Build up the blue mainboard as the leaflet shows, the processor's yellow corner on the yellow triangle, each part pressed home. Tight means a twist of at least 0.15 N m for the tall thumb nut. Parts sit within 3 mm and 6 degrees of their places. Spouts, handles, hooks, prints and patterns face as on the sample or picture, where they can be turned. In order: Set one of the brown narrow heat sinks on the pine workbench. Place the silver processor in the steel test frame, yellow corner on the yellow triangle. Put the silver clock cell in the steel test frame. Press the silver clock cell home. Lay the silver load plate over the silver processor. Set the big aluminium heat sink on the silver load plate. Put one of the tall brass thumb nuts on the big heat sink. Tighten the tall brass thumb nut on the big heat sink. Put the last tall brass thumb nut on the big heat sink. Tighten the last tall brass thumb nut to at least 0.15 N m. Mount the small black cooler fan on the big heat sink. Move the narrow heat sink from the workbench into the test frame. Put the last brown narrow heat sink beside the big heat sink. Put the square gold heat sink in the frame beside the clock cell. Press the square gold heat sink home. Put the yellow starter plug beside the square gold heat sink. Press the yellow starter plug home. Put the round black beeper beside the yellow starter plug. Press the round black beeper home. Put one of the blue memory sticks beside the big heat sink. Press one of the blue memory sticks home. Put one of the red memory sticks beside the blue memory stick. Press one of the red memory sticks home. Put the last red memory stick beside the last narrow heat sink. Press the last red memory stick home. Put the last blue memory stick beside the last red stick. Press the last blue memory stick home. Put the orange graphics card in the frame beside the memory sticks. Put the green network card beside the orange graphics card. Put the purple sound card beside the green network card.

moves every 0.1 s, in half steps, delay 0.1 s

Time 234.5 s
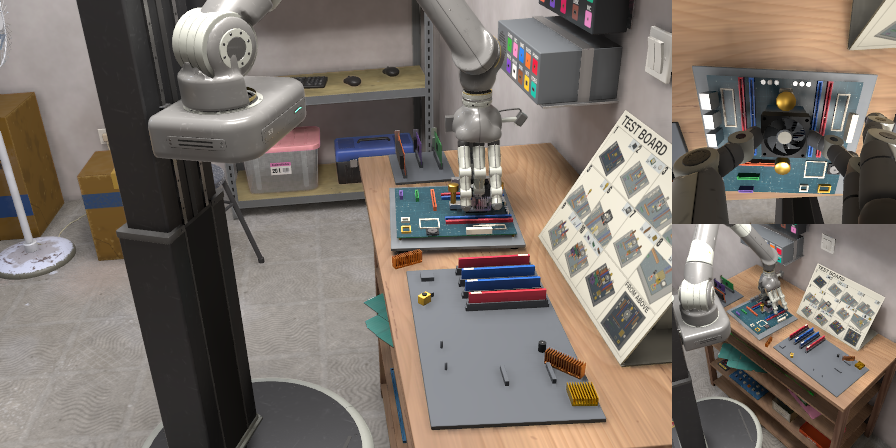C528 R567663596501600500493500400053t500462674i530608671m500537676r470595676e505519618

R500502500t500499500m500500501
Rt500498500m500502500
Rt500498500m500502500
Rt500497500m500503500
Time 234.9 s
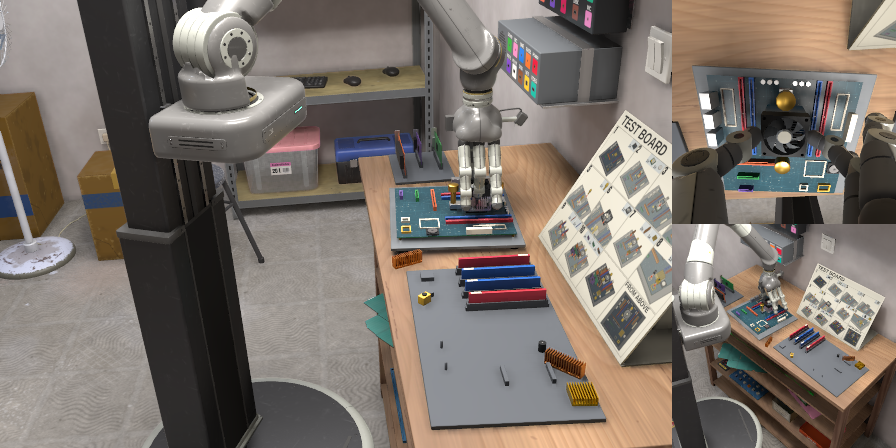C528 R567663596500600499493499400058t500459675i530608671m500540677r470595676e505519618

Rt500494501i500508494m500505501r500515492
Rt500494501i500507495m500505501r500517491
R500488500i500513490m500503501r500520487
R500476500r500516489
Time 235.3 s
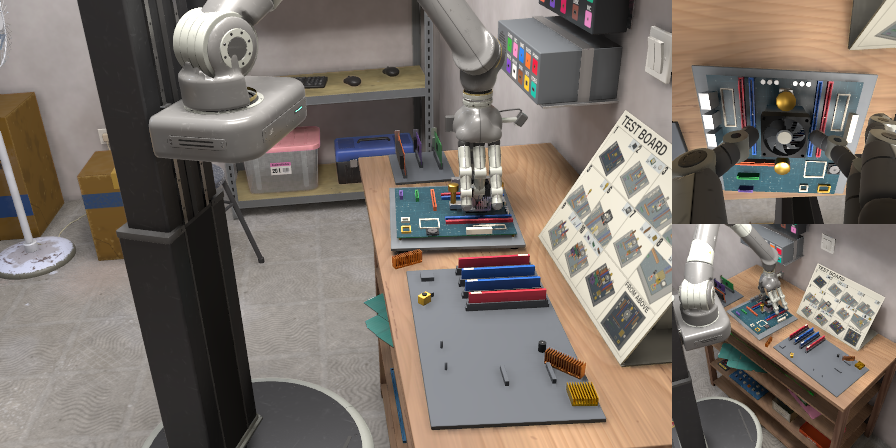C528 R567663596500600500493500400068t500454675i530612668m500545678r470608669e505519618

R498470499i500506495r500513490
R499474497i500505495
R501486498i500505496r500503497
R500496500r500503497
